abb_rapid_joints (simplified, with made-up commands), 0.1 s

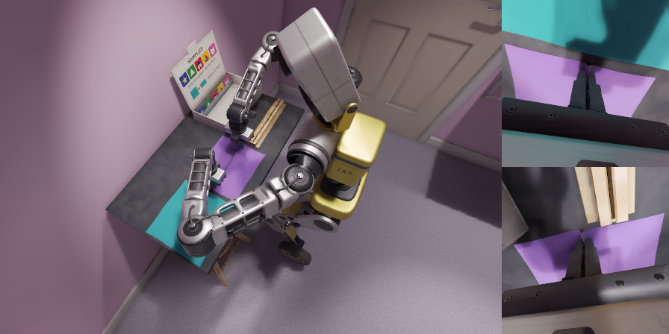R joints 100 7 -110 102 -84 70 3, 354 34 20, 0 0 -100, -100 2 0, 2. L joints 100 62 -113 123 86 -76 -30, 359 243 21, 1 0 -100, 100 -3 1, 2. Torso joints 328. Base. Camera -10 542 933, 26 -41 -87, -88 -47 -4
T_ROB_R: MoveAbsJ [99.8,6.6,-109.7,101.7,-83.7,70.0,3.5], v10, fine, tool0;
T_ROB_R: g_MoveTo 2.3;
T_ROB_L: MoveAbsJ [100.1,62.0,-112.8,123.5,85.9,-75.7,-30.4], v10, fine, tool0;
T_ROB_L: g_MoveTo 2.3;
Set_torso [328.1];
Set_base [0.0,0.0,0.0];

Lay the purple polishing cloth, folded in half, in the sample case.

T_ROB_R: MoveAbsJ [102.8,7.6,-106.8,102.5,-80.4,72.9,2.8], v150, fine, tool0;
T_ROB_R: g_MoveTo 0.0;
T_ROB_L: MoveAbsJ [104.7,62.7,-111.6,124.2,90.5,-79.2,-31.2], v200, fine, tool0;
T_ROB_L: g_MoveTo 2.0;
Set_torso [327.0];
Set_base [-0.1,0.0,0.0];
